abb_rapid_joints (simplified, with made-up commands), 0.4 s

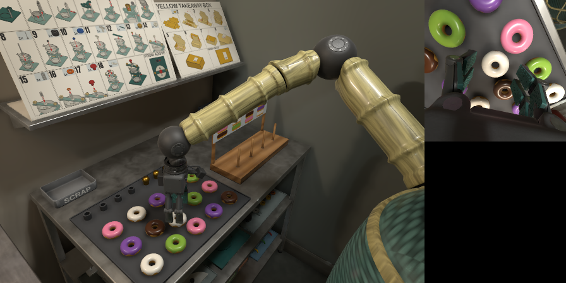R joints 123 5 62 102 -59 -62 25, 609 195 62, -1 0 -100, -84 55 1, 74. Torso joints 456. Base. Camera 30 417 647, 75 -44 -49, -48 -87 4
MoveAbsJ [122.5,4.5,62.1,102.3,-59.3,-62.5,25.0], v10, fine, tool0;
g_MoveTo 74.4;
Set_torso [456.2];
Set_base [0.0,0.0,0.0];

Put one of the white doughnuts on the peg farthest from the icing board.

MoveAbsJ [121.7,3.8,60.9,102.4,-60.1,-60.9,25.5], v50, fine, tool0;
